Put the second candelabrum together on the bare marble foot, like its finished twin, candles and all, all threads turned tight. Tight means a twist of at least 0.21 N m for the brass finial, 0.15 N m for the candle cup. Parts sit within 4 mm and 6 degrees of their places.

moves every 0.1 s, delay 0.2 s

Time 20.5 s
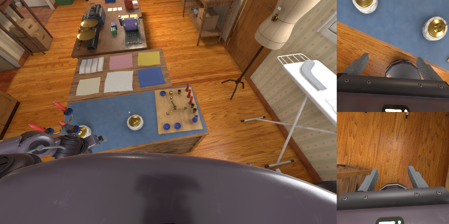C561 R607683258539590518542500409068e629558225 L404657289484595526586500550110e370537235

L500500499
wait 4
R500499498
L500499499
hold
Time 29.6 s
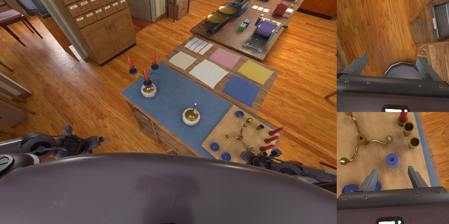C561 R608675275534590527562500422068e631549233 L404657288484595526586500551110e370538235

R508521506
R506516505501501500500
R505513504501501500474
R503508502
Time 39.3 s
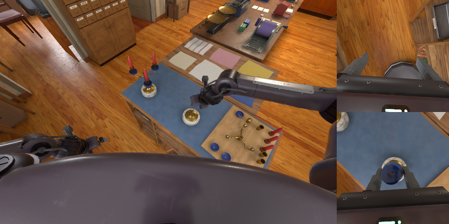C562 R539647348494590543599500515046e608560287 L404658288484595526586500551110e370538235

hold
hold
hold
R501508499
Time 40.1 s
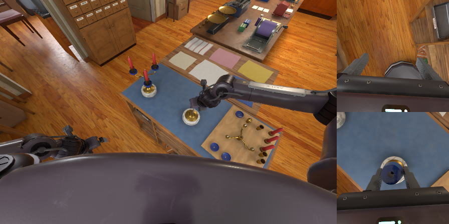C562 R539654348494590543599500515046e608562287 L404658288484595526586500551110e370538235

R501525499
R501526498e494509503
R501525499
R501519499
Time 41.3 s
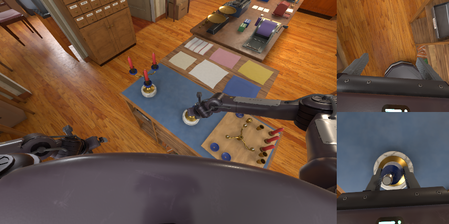C562 R539676348494590543599500515054e602572288 L404658288484595526586500551110e370538235

hold
hold
R501491495
R502483491500500500480
R503478489
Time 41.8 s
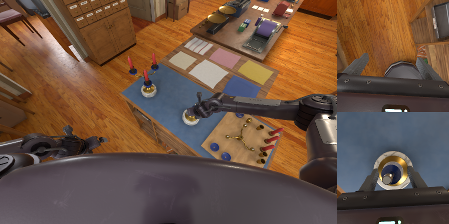C562 R539676348494590543599500515066e602572288 L404658288484595526586500551110e370538235

R504478486500501501500
R508480480498506501500
R512483473496511502500
R519488466495517503500
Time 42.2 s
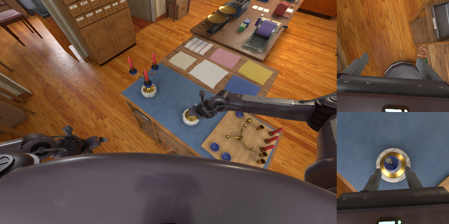C562 R541666342494590543599501513047e607568285 L404658288484595526586500551110e370538235

R526494461494523503500
R533499462494526502500e514497483
R538502466494528502500e513495483
R542504473494529501500
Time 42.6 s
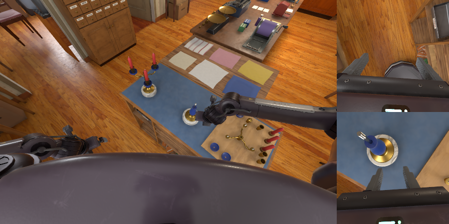C562 R550662327501593536599505484046e614567278 L404658288484595526586500551110e370538235

R545505478495529500500
R549506482496529500500
R552507485497530499500
R553508488498530497500
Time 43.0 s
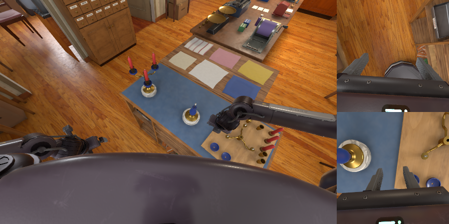C562 R569663316514596525582503443046e620565270 L404658288484595526586500551110e370538235

R551509490499529497500
R548510491500529496500
R543511492501529495500
R535511495502527495500
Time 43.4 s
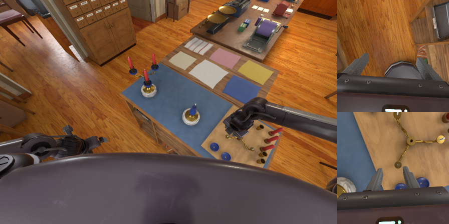C562 R589667312524596515554500416046e624564262 L404658288484595526586500551110e369538235

R528512495502525495500e495505509
R520513496502522495500
R514513498502516496500
R510513498501509498500
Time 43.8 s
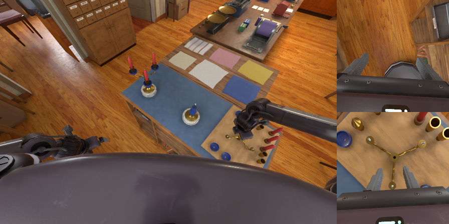C562 R606673309536593503510499401046e623565262 L404657288484595526586501551110e369538235

R507512499
R504507499
R501502499
hold
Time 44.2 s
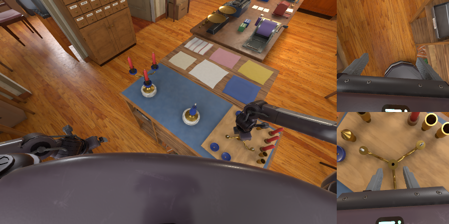C562 R610678309539592500498500400046e622568264 L404657288484595526586500551110e369538235

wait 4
R499500499
hold
hold
hold
R504508499
R508517499
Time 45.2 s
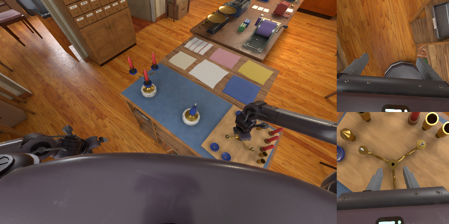C562 R610679309539592500499500400046e622569264 L404657288484595526586501551110e369538235

R509519499
R507516499500500500476
R504510499
R502504499
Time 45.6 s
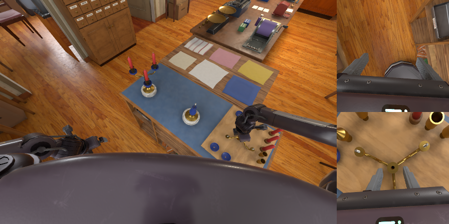C562 R612684309539592500499500400046e621571265 L404657288484595526586500551110e370538235

hold
hold
R500499499500500500492
hold
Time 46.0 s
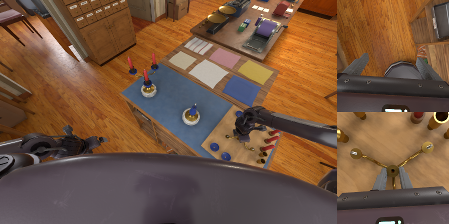C562 R614688309539592499499500400027e620572265 L404657288484595526586500551110e369538235

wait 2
R499489500500499501500
R498478501499496501500
R493471504499489502500
R488466506498482504500
R483462511498476505500
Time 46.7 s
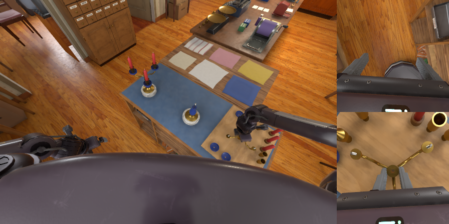C562 R613683309538593500501499400027e621570263 L404657288484595526586501551110e369538235

R478462514498473505504
R474465517500471505500
R472467520501470505500e503486496
R469469521502471504500
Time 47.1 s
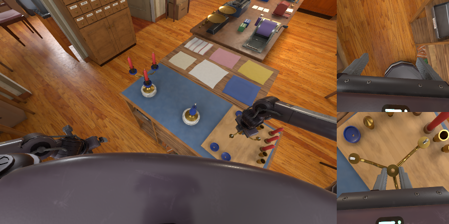C562 R606668314530595509535498406026e625562258 L404657288484595526586501551110e369538235

R466468523502471503500
R464467523503470502500
R462466522503470501500
R461465522504471500500
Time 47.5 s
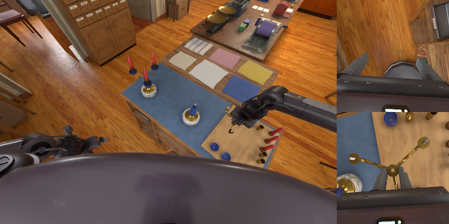C562 R592654323517596522573503432026e626557257 L404658288484595526586501551110e369538235

R460466521504471500500
R459468519504470499500e492492519
R457471519504470499500e489491523
R456477519504471498500
